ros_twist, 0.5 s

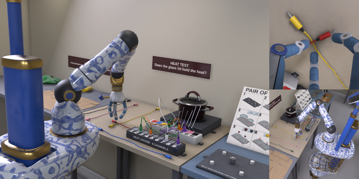R 470 18 44, -1 -4 -100, 96 29 -2, 40, tips 0 -19 146, 40 23 146, -16 9 147. Base. Camera -822 -814 590, 84 48 -24, 50 -87 4

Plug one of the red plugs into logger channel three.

twist: {linear: {x: 0.000, y: 0.005, z: -0.048}, angular: {x: 0.00, y: 0.00, z: -0.01}}
gripper: {position: 0.040}
thumb: {thumb_x: 0.000, thumb_y: 0.000, thumb_z: 0.000}
index: {index_x: 0.000, index_y: 0.000, index_z: 0.000}
middle: {middle_x: 0.000, middle_y: 0.000, middle_z: 0.000}
cmd_vel: {linear: {x: 0.000, y: 0.000}, angular: {z: 0.000}}
